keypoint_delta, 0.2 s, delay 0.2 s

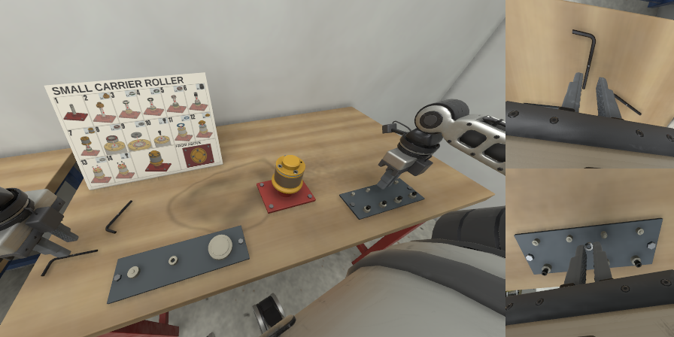R 387 375 322, 0 100 0, 92 0 40, 12. L -405 372 145, 0 100 0, -20 0 98, 22. Base. Camera 420, 0 70 71, 100 0 0

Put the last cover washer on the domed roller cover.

R405451504514500490487500509 L500500500 B500500500
